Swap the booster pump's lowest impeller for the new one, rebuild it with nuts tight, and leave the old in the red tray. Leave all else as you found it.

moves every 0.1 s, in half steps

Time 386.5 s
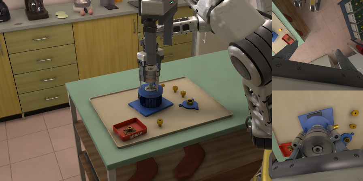C529 R512665572500600500581500559070e584601570 L512572422500600500463500407110e550552371

R500506500
R501506498
R501506498
R500508500
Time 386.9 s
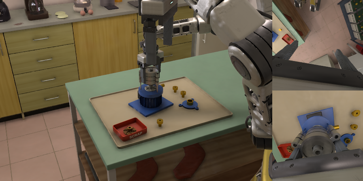C529 R512667572500600500581500559070e584602570 L512572422500600500463500407110e550552371

R500508500
R500512500
R500512500
R501512498
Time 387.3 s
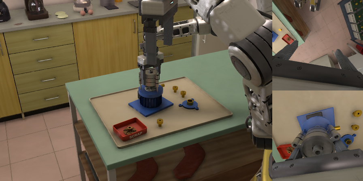C529 R512669572500600500580500559070e584603570 L512572422500600500463500407110e550552371

R501514498
R500514500
R500512500
R500510500
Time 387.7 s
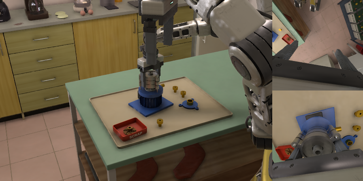C529 R512672572500600500580500559070e583605570 L512572422500600500463500407110e550552371

R501510498
R501514498
R503516499
R502518501
